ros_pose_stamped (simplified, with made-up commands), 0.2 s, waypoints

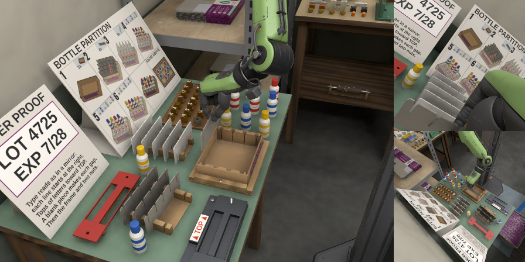R 111 -545 140, -5 -15 -99, -3 -99 15, 0, tips 15 41 124, 16 53 125, 6 45 63, -10 44 55. Base. Camera 794 -244 688, -70 -35 -62, -41 91 -5
pose: {position: {x: 0.1106, y: -0.5455, z: 0.1405}, orientation: {x: 0.997, y: -0.018, z: -0.023, w: 0.076}}
gripper: {position: 0.0000}
thumb: {thumb_x: 0.0149, thumb_y: 0.0411, thumb_z: 0.1238}
index: {index_x: 0.0164, index_y: 0.0530, index_z: 0.1253}
middle: {middle_x: 0.0062, middle_y: 0.0452, middle_z: 0.0628}
ring: {ring_x: -0.0102, ring_y: 0.0436, ring_z: 0.0555}
base: {forward: 0.0000, left: 0.0000, turn_left: 0.000}

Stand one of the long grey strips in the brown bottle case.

pose: {position: {x: 0.1109, y: -0.5447, z: 0.1400}, orientation: {x: 0.997, y: -0.018, z: -0.024, w: 0.075}}
thumb: {thumb_x: 0.0163, thumb_y: 0.0507, thumb_z: 0.1204}
index: {index_x: 0.0180, index_y: 0.0423, index_z: 0.1212}
ring: {ring_x: -0.0102, ring_y: 0.0437, ring_z: 0.0555}
